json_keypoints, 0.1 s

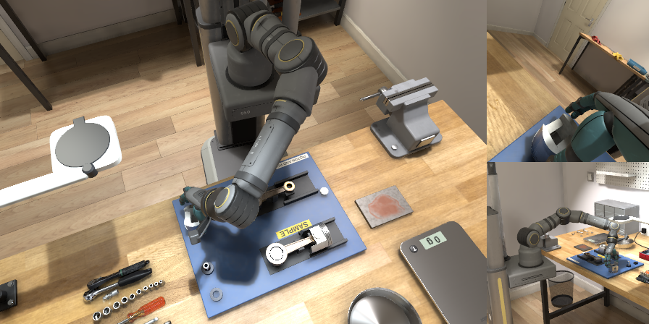R 468 -237 66, 9 -24 -97, -93 -36 0, 76, tips 13 -5 104, 20 83 105, 5 84 105. Base. Camera 764 -169 766, -50 10 -86, 23 97 -3
{"arm": {"points": [457.6, -208.6, 181.7, 513.2, -220.3, 65.6, 423.3, -254.5, 65.8], "thumb": [12.9, -5.2, 104.4], "index": [19.8, 83.3, 105.5], "middle": [5.2, 83.9, 105.2]}, "base": [0.0, 0.0, 0.000]}

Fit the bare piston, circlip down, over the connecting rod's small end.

{"arm": {"points": [457.4, -210.6, 169.8, 514.0, -222.2, 54.2, 424.6, -257.1, 53.7], "thumb": [12.8, -5.2, 104.3], "index": [19.8, 84.2, 105.3], "middle": [5.2, 83.7, 105.2]}, "base": [-0.1, -0.1, 0.000]}
